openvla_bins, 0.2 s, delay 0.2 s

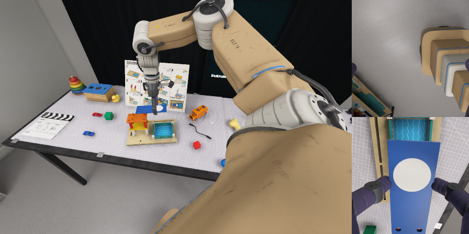R -95 -44 641, 0 71 71, 5 71 -70, 45, tips 0 -30 145, 0 32 146. L -522 245 92, 0 71 71, 64 -54 54, 126, tips 0 75 146, 0 -74 147. Base. Head -50 45. Camera 1375, 0 -71 -71

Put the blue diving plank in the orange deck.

128 128 128 128 128 128 61 128 128 128 128 128 128 128 128 128 128 128 128 255 128 128 128 128 128 128 132 131 129 128 128
